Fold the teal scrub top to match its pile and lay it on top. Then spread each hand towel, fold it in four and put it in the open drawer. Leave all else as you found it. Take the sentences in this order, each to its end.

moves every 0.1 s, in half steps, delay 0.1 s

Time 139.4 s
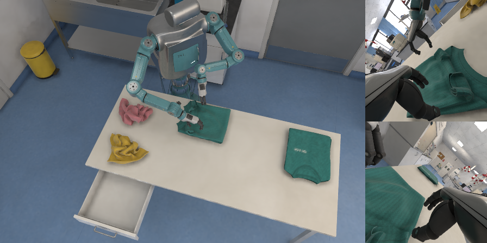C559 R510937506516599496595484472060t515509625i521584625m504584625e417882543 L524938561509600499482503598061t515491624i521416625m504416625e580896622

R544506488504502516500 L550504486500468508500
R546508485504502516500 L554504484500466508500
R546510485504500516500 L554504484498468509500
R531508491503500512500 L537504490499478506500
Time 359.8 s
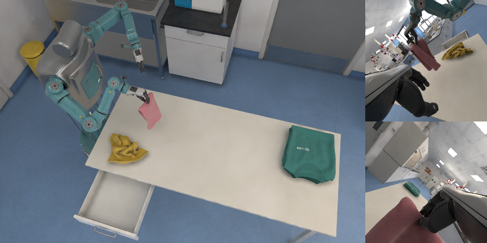C559 R434876517542590488586456475004t514531624i521548625m504552627e354885482 L415899601508598484461518590045t515483624i521423625m504423625e379856699

hold
hold
hold
hold
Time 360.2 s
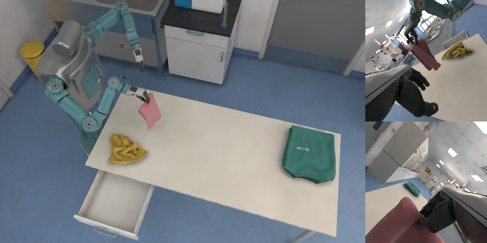C559 R434876517542590488586456475004t514531624i521548625m504552627e354885482 L415899601508598484461518590045t515483624i521423625m504423625e379856699

hold
hold
hold
hold
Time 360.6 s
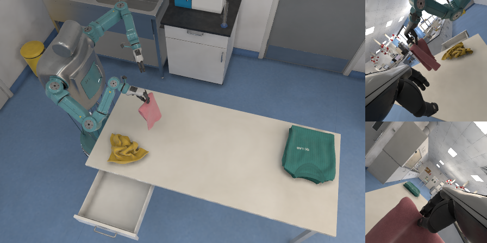C559 R434876517542590488586456475004t514531624i521548625m504552627e354885482 L415899601508598484461518590045t515483624i521423625m504423625e379856699

hold
hold
hold
hold
